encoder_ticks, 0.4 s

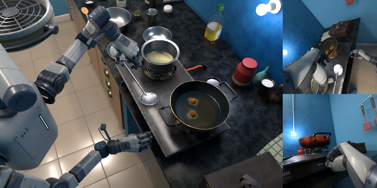R joints 32 -9 -87 60 96 52 -20, 437 253 51, 54 78 -30, 69 -21 69, 7, tips 14 38 125, 20 60 123, 4 59 125, -12 55 120, -18 35 86. L joints -2 88 58 117 97 -108 26, 309 348 353, 0 0 -100, -100 0 0, 14, tips 18 -26 106, 17 -68 107, 6 -43 74, -10 -40 66, -21 -39 60. Torso joints 557. Camera 578 -249 1049, -20 57 -80, 94 35 1
2409,1943,1061,2736,3142,2643,1825,7,14,38,125,20,60,123,4,59,125,-12,55,120,-18,35,86,2020,3047,2713,3379,3155,823,2349,14,18,-26,106,17,-68,107,6,-43,74,-10,-40,66,-21,-39,60,557

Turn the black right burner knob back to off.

2413,1952,1083,2806,3355,2630,1950,0,13,54,119,21,73,126,4,54,123,-10,43,115,-18,34,84,2019,3047,2711,3376,3154,825,2346,15,18,-26,106,17,-68,107,6,-43,75,-10,-40,66,-21,-38,60,557
